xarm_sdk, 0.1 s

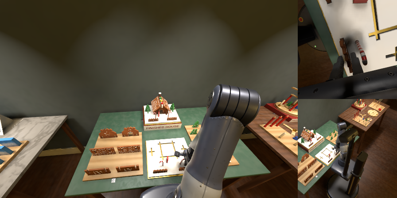R 260 -125 54, 0 1 -100, 100 -2 0, 20. Base. Camera 28 143 782, 81 -9 -59, -11 -99 0
arm.set_servo_cartesian([259.6, -125.1, 54.3, 179.9, -0.5, 88.8])
arm.set_gripper_position(158)
base.move(0.0, 0.0, 0.0)

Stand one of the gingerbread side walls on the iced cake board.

arm.set_servo_cartesian([259.4, -122.2, 89.9, 179.8, -0.6, 88.8])
base.move(0.0, 0.1, 0.0)
